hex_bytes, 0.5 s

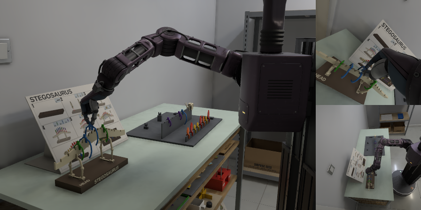R -227 278 978, 0 100 -1, -87 0 49, 0, tips 13 31 104, 13 47 105, 6 38 55, -8 35 49, -18 34 44. Base. Camera 474, 0 22 98, 100 0 0

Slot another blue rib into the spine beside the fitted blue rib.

7ED7FB8557437F67B9FFF800800800800800800800800800800800800800800800800800800
